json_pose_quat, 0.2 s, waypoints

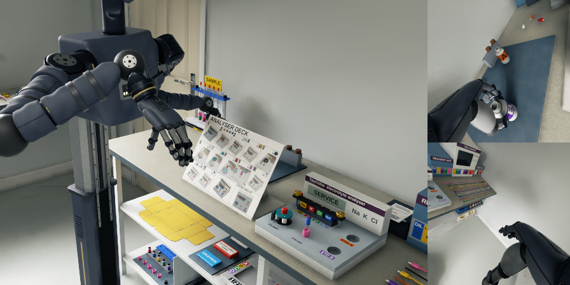R 487 -256 459, 0 0 -100, 100 0 0, 96, tips 15 -12 123, 21 106 124, 4 106 125, -13 107 122, -28 104 102. L 76 651 66, 0 0 -100, -82 -57 0, 34, tips 15 -21 124, 24 -69 125, 7 -70 125, -10 -40 59, -21 -39 54. Base. Camera 1116 -1002 894, -52 76 -39, 82 57 3
{"right": {"position": [0.487, -0.256, 0.459], "rotation": [0.000, -0.708, -0.707, 0.000], "gripper": 0.096, "thumb": [0.015, -0.012, 0.123], "index": [0.021, 0.106, 0.124], "middle": [0.004, 0.106, 0.125], "ring": [-0.013, 0.107, 0.122], "little": [-0.028, 0.104, 0.102]}, "left": {"position": [0.076, 0.651, 0.066], "rotation": [0.002, -0.886, 0.464, 0.000], "gripper": 0.034, "thumb": [0.015, -0.021, 0.124], "index": [0.024, -0.069, 0.125], "middle": [0.007, -0.070, 0.125], "ring": [-0.010, -0.040, 0.059], "little": [-0.021, -0.039, 0.054]}, "base": [0.000, 0.000, 0.000]}

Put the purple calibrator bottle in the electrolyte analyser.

{"right": {"position": [0.487, -0.257, 0.459]}, "left": {"position": [0.076, 0.651, 0.075], "gripper": 0.019, "thumb": [0.016, -0.037, 0.120], "index": [0.023, -0.062, 0.123], "middle": [0.006, -0.061, 0.122], "ring": [-0.010, -0.040, 0.058], "little": [-0.021, -0.040, 0.052]}}
